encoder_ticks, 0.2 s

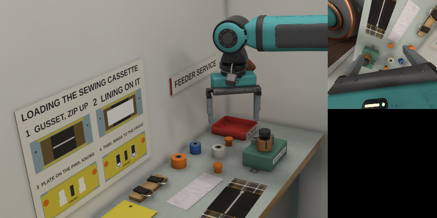R joints -20 -4 96 0 87 64, 588 194 193, 0 1 -100, 69 73 1, 110. Camera -63 1067 661, 67 -64 -37, -71 -70 -7
1820,2008,3139,2053,3040,2771,110

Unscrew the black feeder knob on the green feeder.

1874,1984,3166,2046,3041,2859,110
